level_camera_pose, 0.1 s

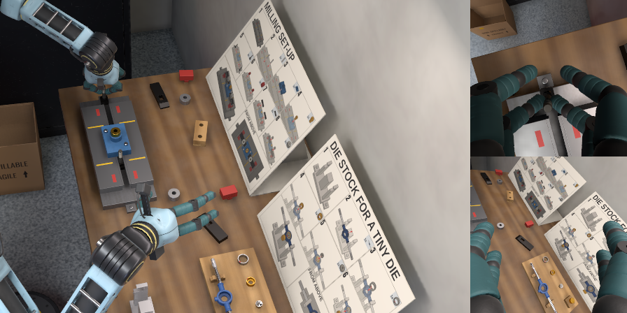R -4 1189 870, 42 40 81, 88 -39 -26, 112, tips 19 -66 131, 19 66 131, -19 66 131, -19 -66 131. L -215 1464 1446, -1 91 41, 100 0 2, 23, tips 19 20 131, 19 -20 131, -19 -11 129, -19 9 128. Base. Camera 2387, 7 76 64, 100 -8 0
R499797468542540581588461474112t500500500i500500500m500500500r500500500 L446866612499591541600500502023t500500500i500500500m500500500r500500500 B500500500

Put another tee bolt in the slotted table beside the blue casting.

L447866610499591541600500502023m500516492r500485492
